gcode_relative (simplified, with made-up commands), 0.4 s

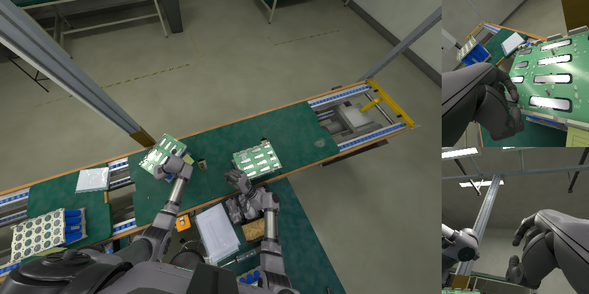R 346 22 1107, 28 93 -24, 38 12 92, 7, tips 16 31 108, 22 62 109, 5 43 74, -11 40 66, -27 38 59. L 326 367 957, 1 0 -100, 34 -94 1, 3, tips 16 -34 108, 22 -60 110, 5 -44 74, -11 -40 66, -27 -38 59. Base. Camera 215 11 1829, 35 7 -93, 20 -98 0

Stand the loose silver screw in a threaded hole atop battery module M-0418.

T1 G91 G1 X0.0 Y0.0 Z0.0 A0.0 B0.0 C0.0 S7.3
T2 G91 G1 X0.1 Y-2.0 Z-0.7 A0.1 B-0.2 C30.0 S3.6
